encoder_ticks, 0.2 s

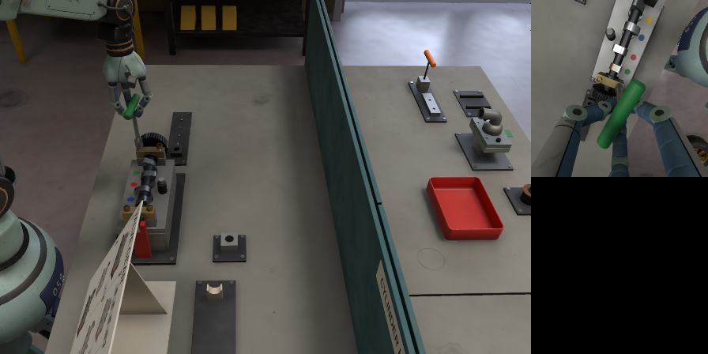R joints -51 0 112 -13 68 -114, 258 261 250, 5 -12 -99, -99 16 -6, 4, tips 0 -12 147, 9 6 147, -5 4 146. Torso joints 285. Base. Camera 497 -758 977, 6 73 -68, 100 -6 3
1468,2052,3318,1901,2817,747,4,0,-12,147,9,6,147,-5,4,146,285,0,0,2048

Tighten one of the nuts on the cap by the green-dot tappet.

1491,2073,3294,1933,2844,1039,0,1,2,139,-1,-6,139,-1,-1,144,285,0,0,2048
